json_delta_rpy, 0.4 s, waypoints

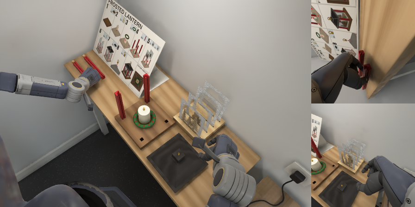R 450 -242 233, -1 42 -91, 100 2 0, 19, tips 15 23 124, 15 71 126, 6 43 74, -10 40 66, -21 39 59. L 467 428 17, 12 77 -63, -99 15 0, 4, tips 15 -32 124, 16 -59 125, 6 -44 70, -10 -40 62, -21 -39 56. Base. Camera 138 -306 900, 42 36 -83, 67 -74 1

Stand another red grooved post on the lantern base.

{"right": {"position": {"x": -0.1, "y": -0.4, "z": 0.3}, "thumb": {"thumb_x": 0.2, "thumb_y": 0.1, "thumb_z": 0.0}, "index": {"index_x": -0.6, "index_y": 0.0, "index_z": -0.9}, "middle": {"middle_x": -0.3, "middle_y": 0.3, "middle_z": -0.3}, "ring": {"ring_x": -0.1, "ring_y": 0.0, "ring_z": -0.6}, "little": {"little_x": 0.2, "little_y": 0.0, "little_z": 0.1}}, "left": {"position": {"x": -3.6, "y": -6.9, "z": 21.3}, "rotation": {"roll": -0.1, "pitch": 0.0, "yaw": 0.4}, "grip": 0.00, "thumb": {"thumb_x": 3.0, "thumb_y": -25.0, "thumb_z": -10.4}, "index": {"index_x": 5.0, "index_y": 26.2, "index_z": -12.0}, "middle": {"middle_x": 0.0, "middle_y": 0.0, "middle_z": -3.9}, "ring": {"ring_x": 0.1, "ring_y": -0.9, "ring_z": -4.0}, "little": {"little_x": 0.2, "little_y": 0.0, "little_z": -3.2}}, "base": {"forward": -0.6, "left": -0.4, "turn_left": 0.0}}
